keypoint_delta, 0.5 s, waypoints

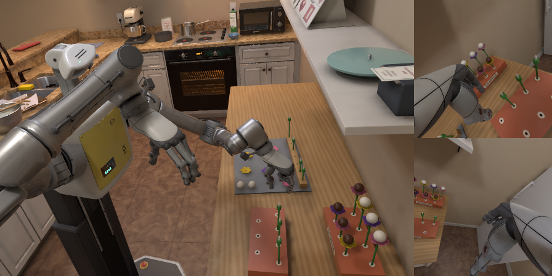R -124 429 576, 0 100 0, 81 0 -59, 104, tips 9 -10 133, 25 112 135, 7 113 135, -11 113 131. L 179 760 836, -2 100 -2, -90 -1 44, 27, tips 14 -21 134, 16 -80 135, 7 -48 76, -11 -44 69. Base. Camera 1776, -6 53 85, 99 11 0

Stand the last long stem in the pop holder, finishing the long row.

R500500502501499499501499499t500500500i500500500 L553503687493501494509501511t500501500i500499500m500501504r500500502 B500500500
